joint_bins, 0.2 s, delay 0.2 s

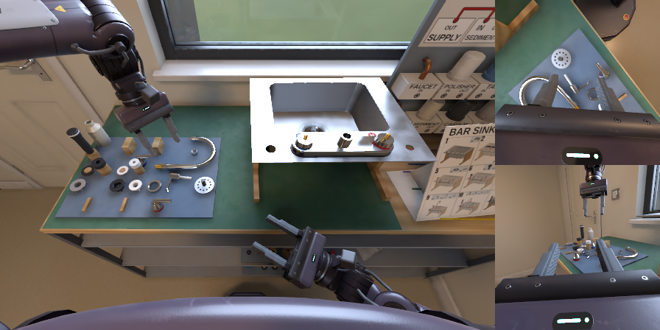R joints -27 64 -41 130 13 34 23, 287 -38 184, 46 86 19, 88 -47 0, 57. L joints 124 37 -130 88 -72 44 0, 500 215 238, -21 -22 -95, -70 71 -1, 59. Torso joints 762. Base. Head 0 53. Camera 128 0 645, 60 0 -80, 0 -100 0

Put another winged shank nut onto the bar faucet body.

128 128 128 128 128 128 128 133 128 136 113 123 131 119 92 136 128 128 128 128 128 128
